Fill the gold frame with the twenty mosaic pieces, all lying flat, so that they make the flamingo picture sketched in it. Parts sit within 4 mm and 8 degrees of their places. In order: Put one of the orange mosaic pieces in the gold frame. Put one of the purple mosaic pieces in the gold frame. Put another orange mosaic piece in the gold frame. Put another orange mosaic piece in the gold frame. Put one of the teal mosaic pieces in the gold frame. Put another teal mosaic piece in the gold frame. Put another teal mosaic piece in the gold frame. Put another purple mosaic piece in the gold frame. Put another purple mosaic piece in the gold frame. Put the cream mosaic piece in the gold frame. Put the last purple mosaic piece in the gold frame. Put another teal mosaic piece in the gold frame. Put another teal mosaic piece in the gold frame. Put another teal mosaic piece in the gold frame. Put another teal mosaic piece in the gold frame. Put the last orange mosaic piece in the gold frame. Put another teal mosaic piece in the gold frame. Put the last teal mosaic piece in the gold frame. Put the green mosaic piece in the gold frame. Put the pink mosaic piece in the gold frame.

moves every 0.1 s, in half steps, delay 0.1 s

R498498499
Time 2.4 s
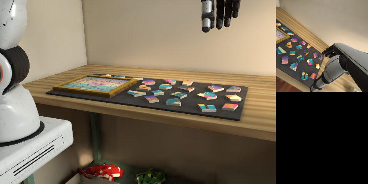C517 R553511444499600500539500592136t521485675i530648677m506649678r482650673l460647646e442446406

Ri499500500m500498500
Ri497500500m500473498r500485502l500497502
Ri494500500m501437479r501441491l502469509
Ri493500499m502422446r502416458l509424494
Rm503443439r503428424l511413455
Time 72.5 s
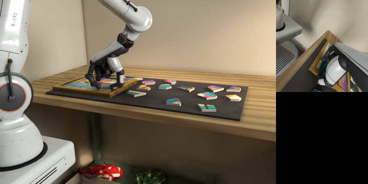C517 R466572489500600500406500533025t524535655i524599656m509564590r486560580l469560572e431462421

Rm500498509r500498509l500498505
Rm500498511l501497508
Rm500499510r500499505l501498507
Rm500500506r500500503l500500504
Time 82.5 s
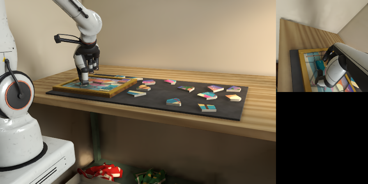C517 R438573515498600499467501594027t524532655i524601657m509561598r486559585l469556577e413458406

Rr500500505l500500504
Rm500501503r500500503
Rr500500503l501500503
R500494500t500501500
R500484500m500500501l501500502
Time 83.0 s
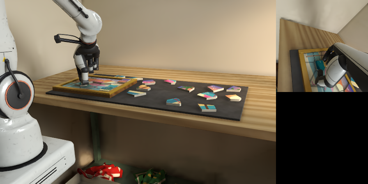C517 R438573515499600499467501594027t524532654i524601656m509562605r486558592l469556582e413458406

R505480498
R515480500
R535486505t499498503i499502503
R558492507500502500500
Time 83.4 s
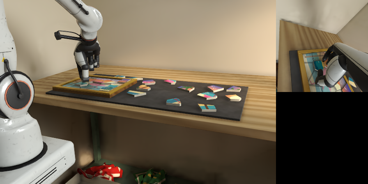C517 R439570515499600499467500594027t524533654i524601656m509562605r486558593l470556584e413458405

R579498510500504500500t499498502i499501502
R598500512500504500500
R608500514500504500500
R612500516501504498500
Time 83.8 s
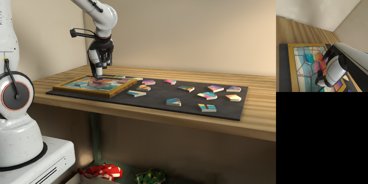C517 R456568517498600499469500595030t523531657i523602659m509562606r486558593l470556585e418459412

R610500515501504498500
R611500513499504497500
R611498513500506496500
R608498514
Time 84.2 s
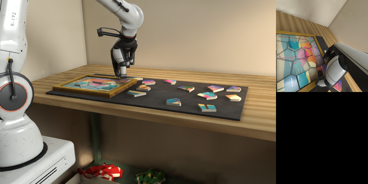C517 R480568520498600499471500596030t523531657i523602659m509562606r486558593l470556585e430462423

R599498515502504496500
R587500511501504498500
R565502508
R541508506502502496500
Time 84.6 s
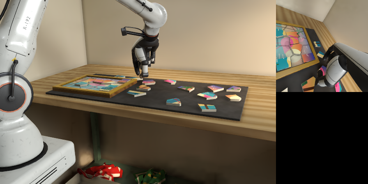C517 R502568523499600499474500597030t523531657i523602659m509562606r486558593l470556585e443467430

R519510502
R506504501
hold
hold
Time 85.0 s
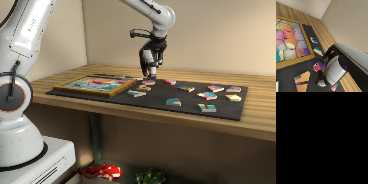C517 R508570524500600500475500597030t523531657i523602659m509562606r486558593l470556585e447470432

hold
hold
hold
R496496498
hold
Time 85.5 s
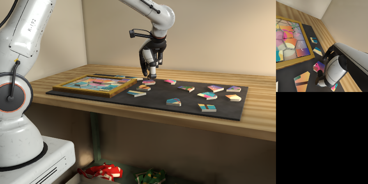C517 R508570524500600500475500597030t523531657i523602659m509562606r486558593l470556585e446470432

R497498497
hold
hold
R498506499
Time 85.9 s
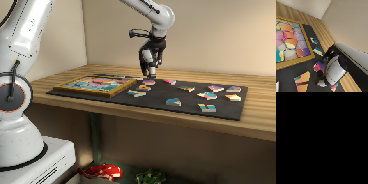C517 R508570524500600500475500597030t523531657i523602659m509562606r486558593l470556585e446469432

R499514497
R499520497
R501520498
R498518499
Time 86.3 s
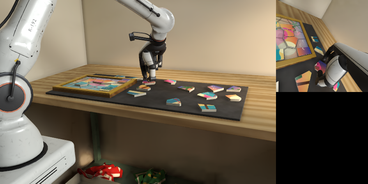C517 R508574524500600500475500597030t523531657i523602659m509562606r486558593l470556585e447470433

R499512497
hold
hold
R498498499t501503498i501498498
Rt501505498i501496498
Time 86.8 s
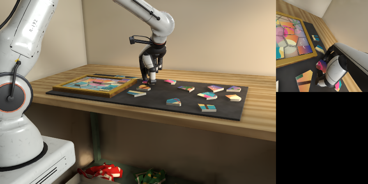C517 R508576524500600500475500597030t523531657i523602659m509562606r486558593l470556585e448471433

Ri501496498
Ri500497499
Rt499498501
Rt500501500i501495498m500500497r500500498l500500498
